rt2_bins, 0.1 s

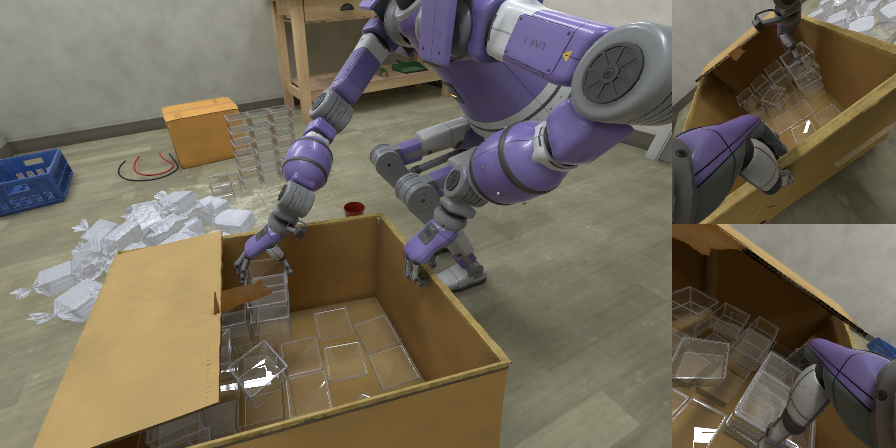R 622 151 261, -1 2 -100, 100 -5 -1, 96, tips 16 -12 123, 21 106 123, 4 106 124, -12 106 122. L 267 308 319, -22 -1 -97, -97 -6 22, 11, tips 15 -37 123, 21 -63 126, 4 -63 126, -12 -62 122. Camera 561 788 841, -16 -80 -58, -97 23 -5

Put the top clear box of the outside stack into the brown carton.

0 129 128 126 128 128 128 21 128 128 128 128 128 128 128 128 128 128 128 128 128 128 128 128 128 128 255 128 128 128 128 128 128 128 128 128 128 128 128
